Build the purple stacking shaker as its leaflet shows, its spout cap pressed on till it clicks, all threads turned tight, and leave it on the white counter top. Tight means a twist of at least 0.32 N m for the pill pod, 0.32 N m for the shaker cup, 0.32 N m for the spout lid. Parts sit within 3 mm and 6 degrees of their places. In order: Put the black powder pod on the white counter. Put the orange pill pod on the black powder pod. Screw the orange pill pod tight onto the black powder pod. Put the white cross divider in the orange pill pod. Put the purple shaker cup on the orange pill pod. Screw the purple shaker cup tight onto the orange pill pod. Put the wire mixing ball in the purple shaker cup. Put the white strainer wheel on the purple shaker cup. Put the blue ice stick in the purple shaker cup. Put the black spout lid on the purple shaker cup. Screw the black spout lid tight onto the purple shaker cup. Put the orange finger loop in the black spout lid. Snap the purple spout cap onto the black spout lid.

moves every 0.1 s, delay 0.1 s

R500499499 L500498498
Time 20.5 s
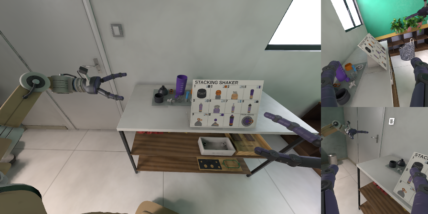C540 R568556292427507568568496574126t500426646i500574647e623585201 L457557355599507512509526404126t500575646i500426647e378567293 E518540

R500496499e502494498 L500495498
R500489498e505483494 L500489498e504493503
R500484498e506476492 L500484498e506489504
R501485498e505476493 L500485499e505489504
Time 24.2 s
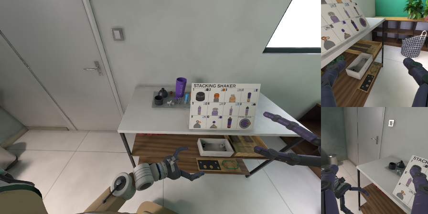C540 R568557293427507568568496574126t500426646i500574647e626580198 L536626305590524536537501407104t500561646i500440647e434613239 E518540

hold
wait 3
L498497500
hold
L498498499
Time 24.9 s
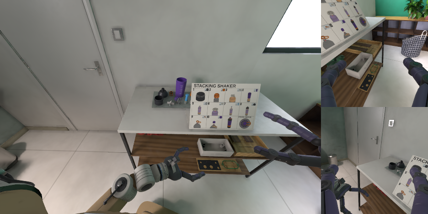C540 R568556293427507568568496574126t500426646i500574647e626580198 L536626305590524536537501407104t500561646i500440647e434613239 E518540

L498499499
hold
hold
R498499500501500499500
R497499500502499498500
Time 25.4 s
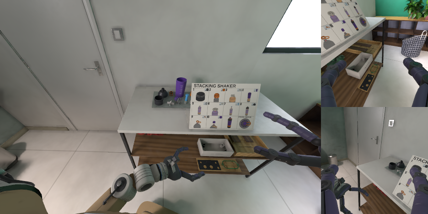C540 R568557293427507568568496574126t500426646i500574647e626580198 L536626304590525536537501407104t500561646i500440647e434613238 E518540

R497499501503499497500
R496500503506498495500
R495500504508497493500
R494501505509497491500
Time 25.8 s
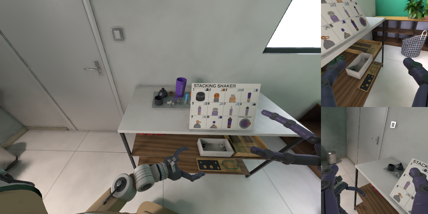C540 R566557294425507566564485575126t500426646i500574647e626580201 L536626304590525536537501407104t500561646i500440647e434613238 E518540

R493502506511497489500
R492502507513496488500
R491503508515494486500
R489504509517493484500
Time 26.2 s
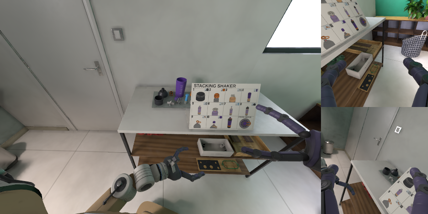C540 R564559298422508562554459573126t500426646i500574647e627579206 L536626304590525536537501407104t500561646i500440647e434613238 E518540

R488505510519493483500
R486505510521492481500
R485507510522491480500
R485508510524490479500e501492523
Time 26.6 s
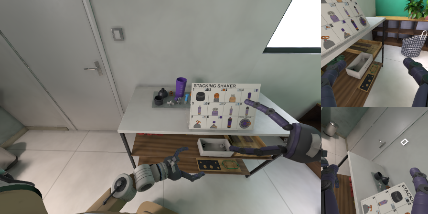C540 R558562302418512555529426560126t500426646i500574647e627579216 L536626304590525536537501407104t500561646i500440647e434613238 E518540

R484510511526489476500e503488523
R484511510527488475500e502486524
R485512510528487475500e501486524
R486514510530485474500e500483525
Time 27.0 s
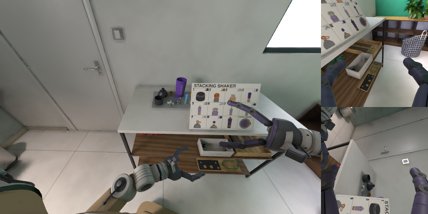C540 R551568307414522547489404526126t500426646i500574647e627573226 L536626304590525536537501407104t500561646i500440647e434613238 E518540

R488515509530484473500e500481525
R490516509531483472500e500478524
R493518509532481471500e499476524
R498519509531479470500e498474523
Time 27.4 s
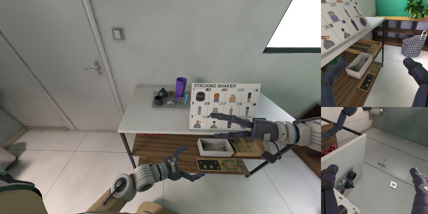C540 R548576311416539538450418472126t500426646i500574647e627564236 L536626304590524536537501407104t500561646i500440647e434613238 E518540

R503519509530478470500e498472520
R508518510530477470500e497471519
R514518510530475469500e497468516
R520516510528474469500e496467514
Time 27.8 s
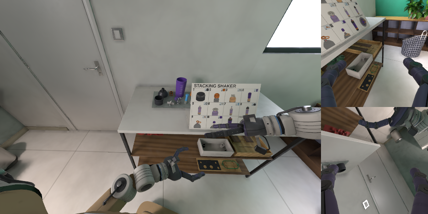C540 R552586316426559531443468425126t500426646i500574647e626552244 L536626304590524536537501407104t500561646i500440647e434613238 E518540

R526514510526474468500e495467513
R531511510524473468500e495468510
R535508509522473469500e494468508 Le503500499
R540504508519473470500e493468506
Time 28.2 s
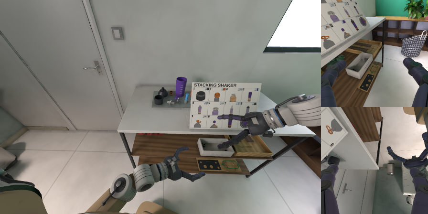C540 R566591320446578530476520405126t500426646i500574647e625537248 L536625304590525536537501407104t500561646i500440647e434613237 E518540

R542500507517473471500e493468504
R542500505513473471500e492472504
R543495504511474472500e491472503
R542492502508476474500e492475501
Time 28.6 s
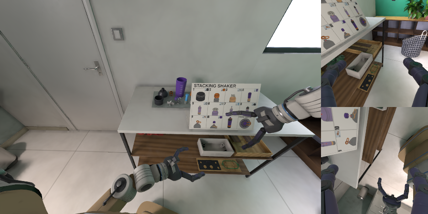C540 R586593323469590531528540412126t500426646i500574647e622525249 L536626304590524536537501407104t500561646i500440647e435613237 E518540

R541491500506476475500e492478501
R539490498504478477500e492479500
R537488497502480479500e492480499
R535487496501481481500e492482499
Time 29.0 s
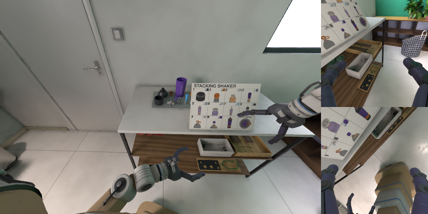C540 R605589323491595530567528432126t500426646i500574647e619516248 L536626304590524536537501407104t500561646i500440647e435613237 E518540

R531487496500484483500
R526487495499486485500
R523487495499488487500
R520488495499490489500
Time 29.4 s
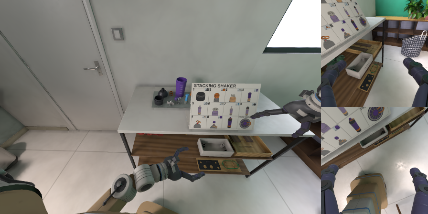C540 R619584321505596529585511449126t500426646i500574647e617510247 L536626304590524536537501407104t500561646i500440647e435613237 E518540

R516490496499492491500
R511492497499494493500
R507494497499496495500
R503496498
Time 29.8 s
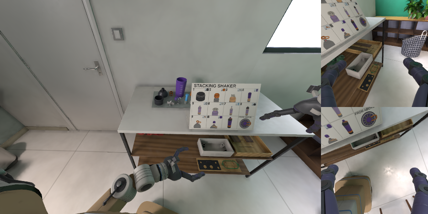C540 R625581320512595528591501458126t500426646i500574647e616508246 L536626304590524536537501407104t500561646i500440647e434613237 E518540

hold
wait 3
R498498499
R497497498
hold
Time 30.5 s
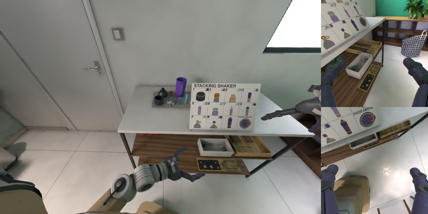C540 R625580320513595528591500458126t500426646i500574647e616507246 L536626304590525536537501407104t500561646i500440647e434613237 E518540

hold
hold
B500500502
B500500509
B499500518
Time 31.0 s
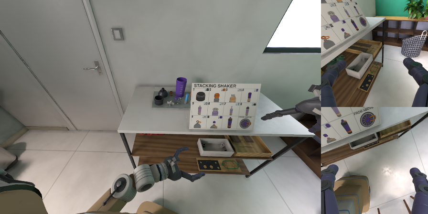C540 R625580319513595528591501458126t500426646i500574647e616507247 L536626304590525536537501407104t500561646i500440647e434613237 E518540

B498499527
B498499537
R498498499 B498500546
B497499554
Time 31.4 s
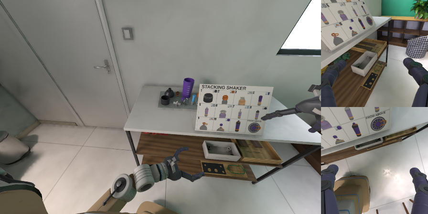C540 R625580319513595528591501458126t500426646i500574647e615507248 L536626304590525536537501407104t500561646i500440647e434613236 E518540

B497499560
B497499565
B496499572
B496499576
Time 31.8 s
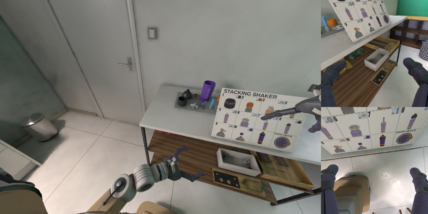C540 R625580319513595528591500458126t500426646i500574647e615507249 L536626304590525536537501407104t500561646i500440647e434613235 E518540

B496498579
B496498578
B496499579
B496499579
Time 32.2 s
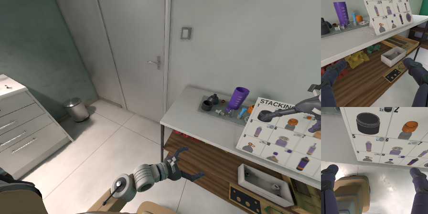C540 R625580319513595528591501458126t500426646i500574647e615507249 L536626304590525536537501407104t500561646i500440647e434613235 E518540

B496499576
B497499573
B497498569
B497498565
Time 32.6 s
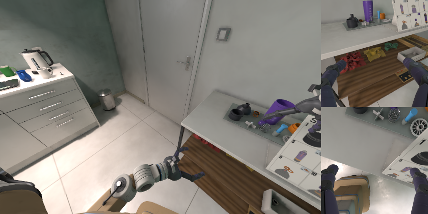C540 R625580319513595528591500458126t500426646i500574647e616507249 L536626304590524536537501407104t500561646i500440647e434613235 E518540

B497499558
B497500550
B498500542
B498499534
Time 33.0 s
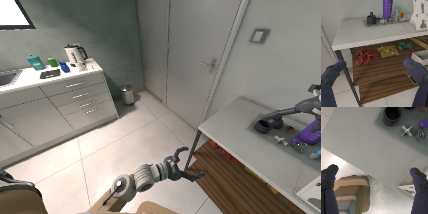C540 R625580319513595528591500458126t500426646i500574647e616507248 L536626304590524536537501407104t500561646i500440647e434613236 E518540

B498499524
B499500514
B501499505
B505493501
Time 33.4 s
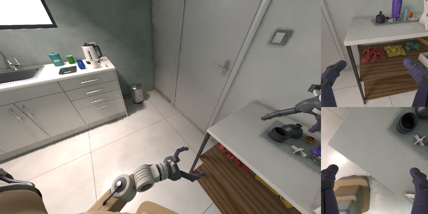C540 R625580319513595528591500458126t500426646i500574647e616507246 L536626304590524536537501407104t500561646i500440647e435613237 E518540

B513483500
B521473500
B527464500
R502500499500500500500 B532457500
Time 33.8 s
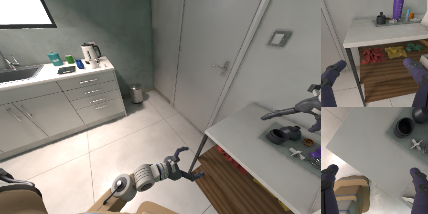C540 R625580320513595528591500457126t500426646i500574647e620507248 L537626305590524536537500407104t500561646i500440647e439613239 E518540

B534454501
B535453501
B534455500
B530460500
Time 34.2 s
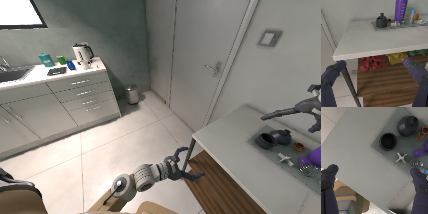C540 R625580320513595528591500458126t500426646i500574647e618507247 L536626304590525536537501407104t500561646i500440647e437613238 E518540

B525468501
B518477501
B509487500
L497498499500500499500
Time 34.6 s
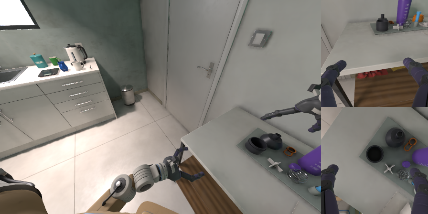C540 R624580319513595528591500458126t500426646i500574647e615507245 L535626304590525536537501407104t500561646i500440647e433613236 E518540

hold
hold
hold
hold
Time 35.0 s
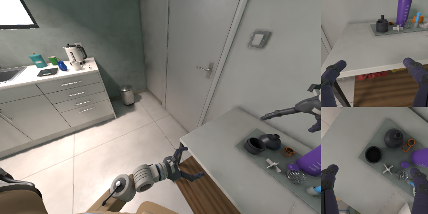C540 R625580319513595528591500458126t500426646i500574647e616507246 L536626304590524536537500407104t500561646i500440647e435613237 E518540

L500499499
hold
hold
hold
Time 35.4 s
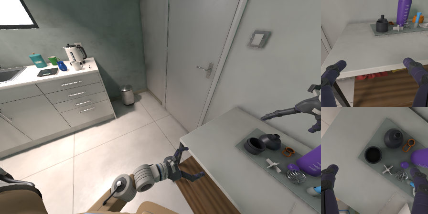C540 R625580319513595528591500458126t500426646i500574647e616507246 L536626304590524536537500407104t500561646i500440647e434613237 E518540

hold
E491500
E467500
E433499
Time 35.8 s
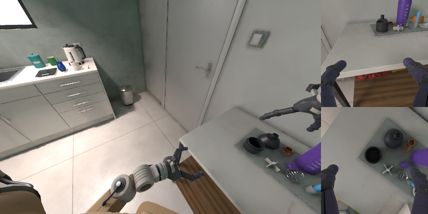C540 R621580325512595528592500461126t500426646i500574647e615507251 L533626306589524539540500409104t500561646i500440647e434613235 E516540

E400499
E377498
E369498
E377499
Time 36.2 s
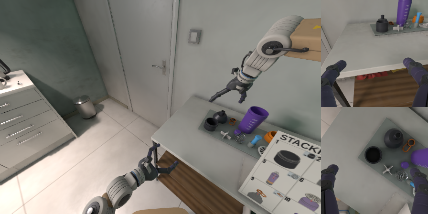C539 R563580370497595531600500508126t500426646i500574647e591507302 L493626313561524576578500437104t500561646i500440647e438613204 E489539

E399499
E434499
hold
hold
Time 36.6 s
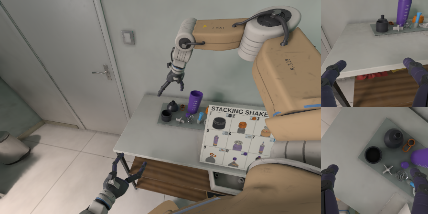C539 R509580384487595528591500542126t500426646i500574647e560507330 L464626306531524592595500468104t500561646i500440647e450613185 E468539

hold
hold
hold
hold
R499502499t500502500i500498500
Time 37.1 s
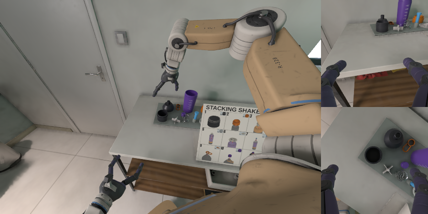C539 R507580384486595528590500543126t500426646i500574647e558507330 L463626305529524593595500470104t500561646i500440647e451613184 E467539

R499507500500499500500t500512500i500488500
R498514501500497500500
R497521502500497500500t500510499i500489499
R496527504500496500500t500507499i500497499e497521509
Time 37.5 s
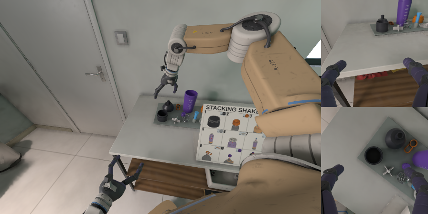C539 R506587385486595527589500546106t500438646i500561647e558511332 L463626305529524592595500470104t500561646i500440647e451613184 E467539

R496532505501495500500t500506500i500496500e497525510
R496535505501496500500t500497501i500494501
R496535505500496500500t500505502i500480501
R496533505500495500500t500502500i500498500
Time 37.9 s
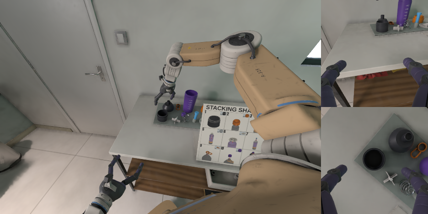C539 R504603388484595526585500552094t500441647i500552647e555521336 L463626305529524593595500470104t500561646i500440647e451613184 E467539

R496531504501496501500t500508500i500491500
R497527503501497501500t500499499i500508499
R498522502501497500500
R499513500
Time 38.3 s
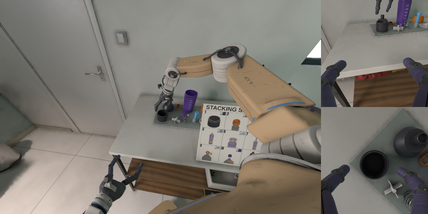C539 R503616390483595525582500557091t500444646i500552647e553528338 L463626305529524592595500470104t500561646i500440647e451613184 E467539

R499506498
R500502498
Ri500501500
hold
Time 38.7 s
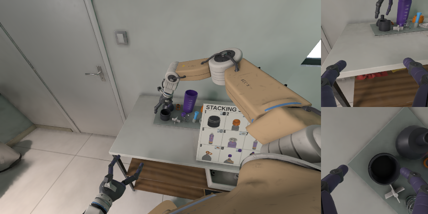C539 R503618390483595525582500557095t500444646i500555647e553530338 L463626305529524593595500470104t500561646i500440647e451613184 E467539

hold
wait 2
R504496501
R509494503
R513494504500500501500
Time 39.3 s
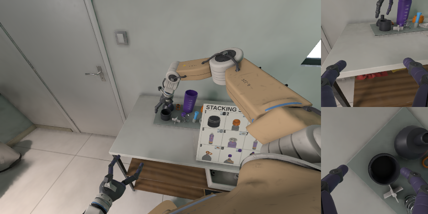C539 R505617391483595526582500557095t500444646i500556647e554529338 L463626305529524593595500470104t500561646i500440647e451613184 E467539

R514496504
R511499503
R505501501
R502501499
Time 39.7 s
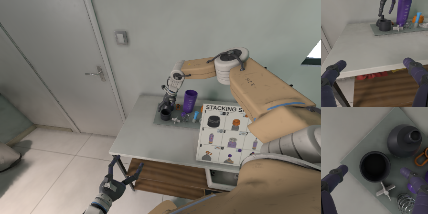C539 R509617393482595525582501557095t500444646i500556647e557530338 L463626305529524593595500470104t500561646i500440647e451613184 E467539

hold
hold
hold
R500503498
R499509498
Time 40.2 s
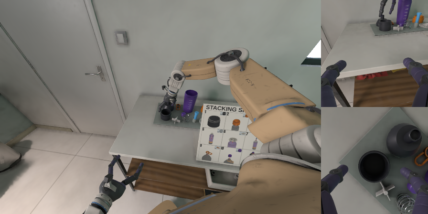C539 R509618393482595525582500557095t500444646i500556647e558530338 L463626305529524593595500470104t500561646i500440647e451613184 E467539

R499517498
R500524498
R500524499
R500520499
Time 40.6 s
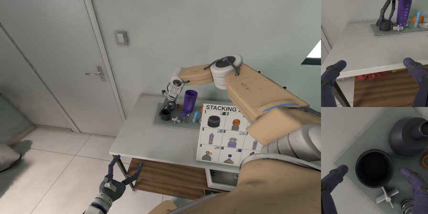C539 R509628393482595525582500557095t500444646i500556647e556536339 L463626305529524592595500470104t500561646i500440647e451613184 E467539

R500513498
R500506498
R499501498
hold
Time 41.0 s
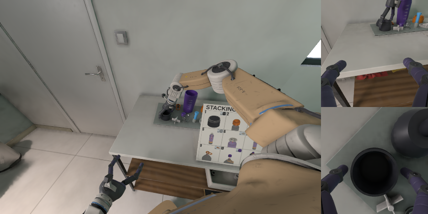C539 R509632393482595525582500557095t500444646i500556647e555539339 L463626305529524593595500470104t500561646i500440647e451613184 E467539

hold
Rt500506500i500494500
Rt500512500i500488500
Rt500511500i500488500
Rt500507500i500490500
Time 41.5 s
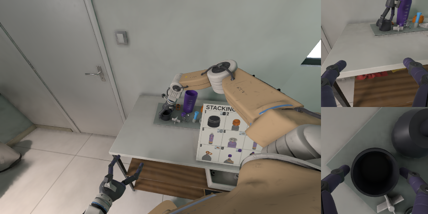C539 R509632393482595525582500557079t500452646i500548647e555539339 L463626305529524593595500470104t500561646i500440647e451613184 E467539

Rt500493500i500499500
Rt500503500i500484499
Rt500516499i500470496
Rt500525497i500462491
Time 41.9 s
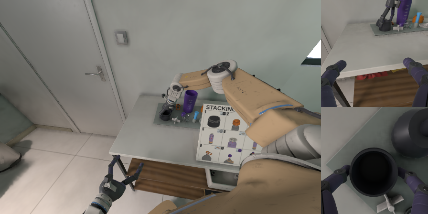C539 R509632393482595525582500557075t500450646i500542647e555539339 L463626305529524593595500470104t500561646i500440647e451613184 E467539

Rt500525497i500465491
R500496499t500530495i500461489
R500494499t500529496i500462490
R500488498t500527496i500463490
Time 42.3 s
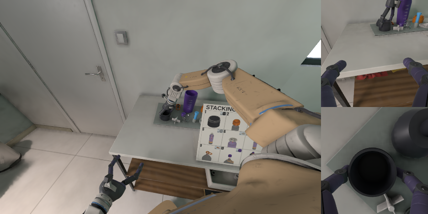C539 R509632393482595525582500557073t500452646i500541647e555538339 L463626305529524593595500470104t500561646i500440647e451613184 E467539

R500482498t500526497i500464491
R500477499t500525497i500465491
R500475498
R500479498i500466492
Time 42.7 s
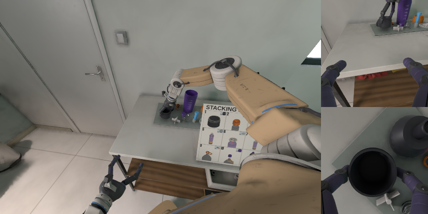C539 R509624393482595526582500557073t500452646i500541647e557533338 L463626305529524593595500470104t500561646i500440647e451613184 E467539

R500486499
R500493499500500499500
hold
hold
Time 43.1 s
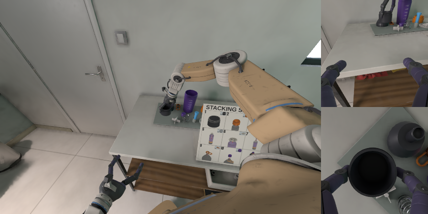C539 R509620393482595525582500557073t500452646i500541647e557531338 L463626305529524593595500470104t500561646i500440647e451613184 E467539

R500498498
R499497497
R496496494
R492496488500501500500
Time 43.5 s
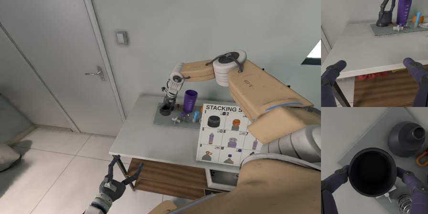C539 R508620392482595525582500557073t500452646i500541647e557531338 L463626305529524593595500470104t500561646i500440647e451613184 E467539

R485495478500502500500
R478494469500502499500
R475495462500502499500
R475497458500503500500
